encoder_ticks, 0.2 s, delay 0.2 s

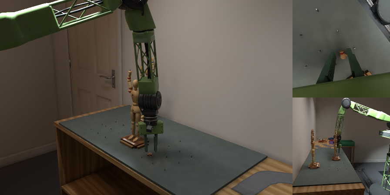R joints 11 67 106 141 -12 -32, 785 -178 884, -7 -12 -99, -86 51 0, 33. Torso joints 973. Base. Camera -25 -1043 1487, 64 72 -28, 75 -67 1
2176,2815,3249,3650,1907,1687,33,973,0,0,2048

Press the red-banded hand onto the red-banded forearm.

2176,2824,3245,3641,1909,1696,33,973,0,0,2048
